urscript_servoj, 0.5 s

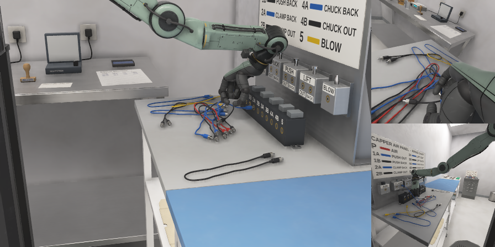R joints 0 47 38 27 -108 -104, 626 72 52, -20 -16 -97, -39 92 -7, 10, tips 22 35 129, 24 77 131, 8 52 90, -13 48 80. Torso joints 744. Base. Camera 219 -1326 477, 17 93 -32, 98 -18 -1
servoj([-0.0042, 0.8127, 0.6644, 0.4655, -1.8898, -1.8237])
rq_move(233)
set_thumb([0.022, 0.035, 0.129])
set_index([0.024, 0.077, 0.131])
set_middle([0.008, 0.052, 0.090])
set_ring([-0.013, 0.048, 0.080])
set_torso([0.744])
set_base([0.000, 0.000, 0.0000])

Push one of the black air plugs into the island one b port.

servoj([-0.0034, 0.8155, 0.6394, 0.4581, -1.8807, -1.8630])
set_base([0.000, 0.000, 0.0004])
